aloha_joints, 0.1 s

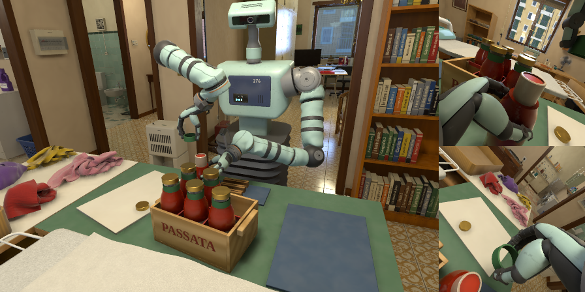R joints 115 31 -100 84 -125 136 -68, 474 -90 250, 0 0 -100, -8 -100 0, 40, tips 13 11 105, 18 64 106, 3 64 106. L joints 27 15 -47 111 -2 -69 141, 484 -44 126, 46 -78 -42, -86 -50 0, 58, tips 12 -4 105, 17 -74 106, 3 -76 105. Torso joints 282. Base. Camera 1214 334 534, -86 -37 -36, -38 92 -3
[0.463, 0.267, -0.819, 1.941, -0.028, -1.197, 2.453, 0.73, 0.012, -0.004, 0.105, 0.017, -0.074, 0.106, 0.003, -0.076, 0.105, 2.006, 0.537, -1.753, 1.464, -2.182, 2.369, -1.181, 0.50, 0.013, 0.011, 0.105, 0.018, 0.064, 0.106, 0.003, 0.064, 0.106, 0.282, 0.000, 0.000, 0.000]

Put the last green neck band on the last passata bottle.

[0.462, 0.268, -0.818, 1.946, -0.022, -1.201, 2.450, 0.54, 0.017, -0.041, 0.097, 0.017, -0.051, 0.104, 0.004, -0.061, 0.103, 2.043, 0.454, -1.758, 1.383, -2.178, 2.340, -1.255, 0.31, 0.013, 0.015, 0.105, 0.018, 0.062, 0.105, 0.004, 0.062, 0.105, 0.282, 0.000, 0.000, 0.000]
